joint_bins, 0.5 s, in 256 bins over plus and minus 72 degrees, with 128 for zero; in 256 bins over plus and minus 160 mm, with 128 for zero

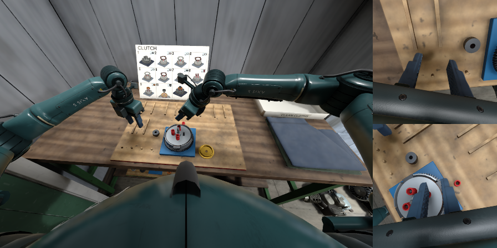R joints 88 29 -95 104 -99 52 12, 475 25 134, 22 50 -84, 91 -42 -1, 22. L joints 63 45 -63 101 -107 100 26, 468 220 96, 0 -1 -100, -41 -91 1, 42. Torso joints 374. Base. Head 0 49. Camera 107 0 500, 66 0 -75, 0 -100 0

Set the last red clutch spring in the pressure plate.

119 123 136 102 160 137 56 50 128 128 128 128 128 128 128 97 128 128 128 128 128 128
